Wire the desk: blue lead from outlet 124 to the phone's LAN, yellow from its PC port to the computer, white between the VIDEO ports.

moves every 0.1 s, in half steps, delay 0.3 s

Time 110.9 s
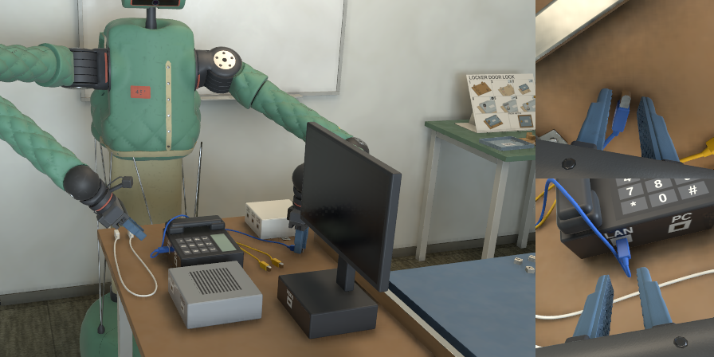C518 R424685677565572525535501406025e288579707 L531704707496600501461500408027e577662824

hold
hold
R503488504502502502500 L496488499496500499500
R509476504505506503500e515502493 L493476493490500500500
R520458506509510504500e515492495 L489462486484498503500
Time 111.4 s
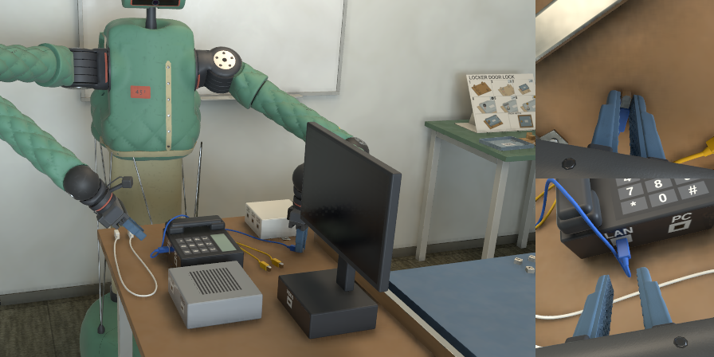C518 R424685677565572525535501406025e288579707 L531704707496600501460500408011e577662824

R530444508514514507500e533480491 L481450477479498506500
R545432509519516510500e551458489 L467440470471500508500
R555426509523520512500e565446489 L456438466467500507500
R564426511523520514500 L448438464465500507500
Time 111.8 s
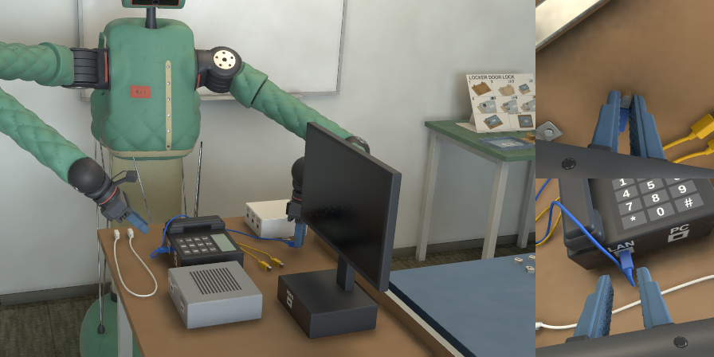C518 R427679678564572525530507405025e290577707 L529698704495600492461491408011e578662825

R570426512523520514500 L439438464465500509500
R574434513523520512500 L436440466466500511500
R576440513525520511500 L432442469466502511500
R582444514525520513500e596468492 L433438473465502509500
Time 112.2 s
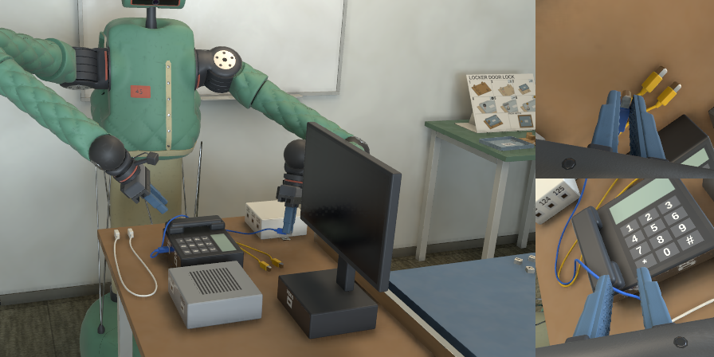C518 R440664680561574529514525404025e301563706 L519685696489594468462467414011e578662825

R585448515525520513500e603470493 L437436480465500509500
R588456519525520513500e601482493 L444432487468502511500
R586464519523518512500e599492494 L450428494468502511500
R575474517520516510500 L463434499471502510500
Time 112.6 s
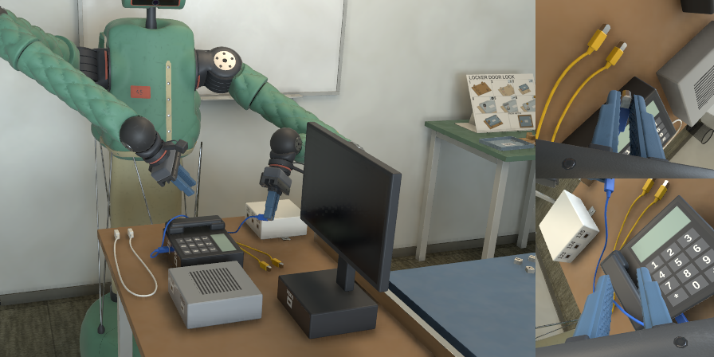C518 R458652682559574534496544410025e319552706 L505673690482582446465443425011e575666824

R560480514516512509500 L474442503477502509500e497506507
R543488511511508506500 L483454506483500506500
R526492507507506503500 L491470506491500504500
R509496504504504501500 L493484504
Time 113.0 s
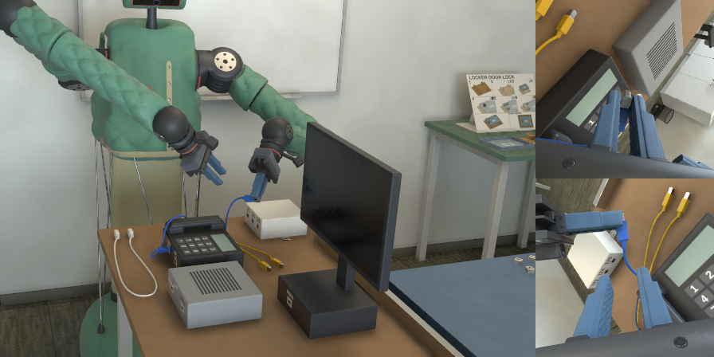C518 R476645685557573539481557421025e337547706 L496659689475567430470426440011e573670824

L496492503498500500500
hold
hold
R507508507
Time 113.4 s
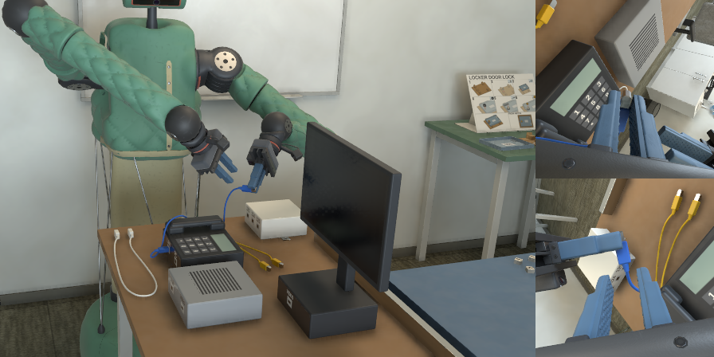C518 R482644687556572540476561424025e344546706 L495654689473561426472421445011e574670826

R517520515498498500500
R524530519
R525532521
R522528520
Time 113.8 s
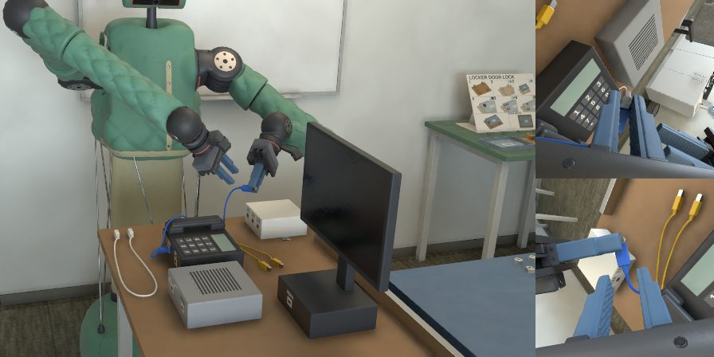C518 R483646687556572540476561424025e345547705 L495654690473561425472421445011e574670826

R516522517 L496496501
R509514512
R506508509
hold
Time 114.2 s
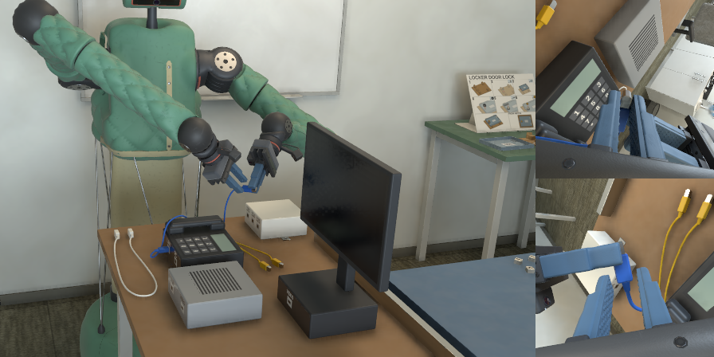C518 R489653691556573541477560424025e351551704 L495654690473561426472421445011e574670826

hold
R496496503500500498475
hold
R498498500500500500500
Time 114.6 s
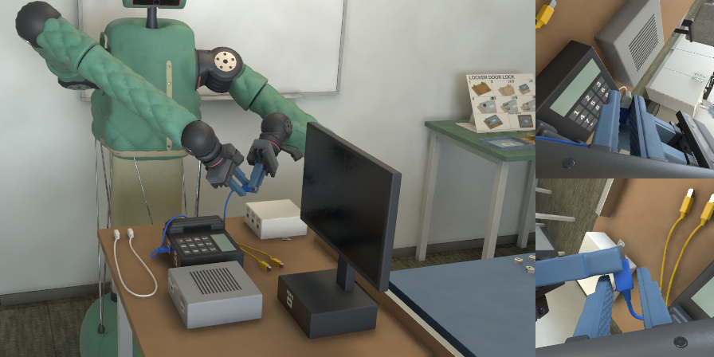C518 R490655692556573540477560424025e353552704 L495654689473561425472421445011e574670826

R498496500
hold
hold
L496496503500500498518
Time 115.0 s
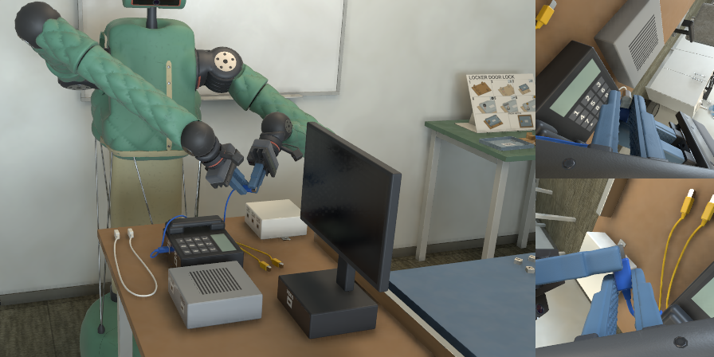C518 R490655693556572540477560424015e353552703 L495654689473561426472421445011e574670826

hold
hold
hold
L501492506
L503486514
